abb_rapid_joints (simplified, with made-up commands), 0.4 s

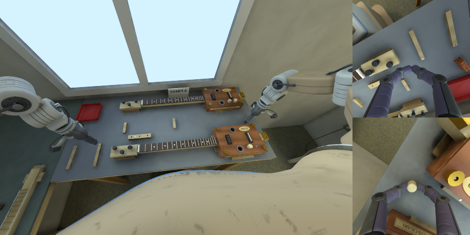R joints 74 60 -115 65 -51 8 -16, 344 -548 18, 0 0 -100, -44 90 0, 16, tips 0 -15 145, 0 17 145. L joints 96 42 -116 104 -67 -2 29, 368 308 127, 0 0 -100, 52 85 0, 0, tips 0 8 145, 0 -5 146. Torso joints 648. Base. Head -14 57. Camera 84 -19 644, 52 -13 -84, -25 -97 0
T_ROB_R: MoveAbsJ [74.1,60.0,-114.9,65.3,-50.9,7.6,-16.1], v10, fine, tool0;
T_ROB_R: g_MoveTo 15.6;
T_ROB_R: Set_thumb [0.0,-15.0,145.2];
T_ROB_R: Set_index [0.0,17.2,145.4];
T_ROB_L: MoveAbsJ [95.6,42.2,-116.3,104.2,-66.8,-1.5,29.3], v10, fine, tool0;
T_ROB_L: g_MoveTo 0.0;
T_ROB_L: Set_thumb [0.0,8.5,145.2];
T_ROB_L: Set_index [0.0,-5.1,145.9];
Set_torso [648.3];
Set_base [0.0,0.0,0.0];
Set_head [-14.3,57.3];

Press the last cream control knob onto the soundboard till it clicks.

T_ROB_R: MoveAbsJ [81.8,65.2,-113.9,73.3,-58.6,5.1,-18.0], v150, fine, tool0;
T_ROB_R: g_MoveTo 1.1;
T_ROB_R: Set_thumb [0.0,-3.7,140.4];
T_ROB_R: Set_index [0.0,-0.7,137.9];
T_ROB_L: MoveAbsJ [95.7,42.2,-116.3,104.3,-66.8,-1.5,29.3], v10, fine, tool0;
T_ROB_L: Set_thumb [0.0,6.8,144.3];
T_ROB_L: Set_index [0.0,-1.5,144.9];
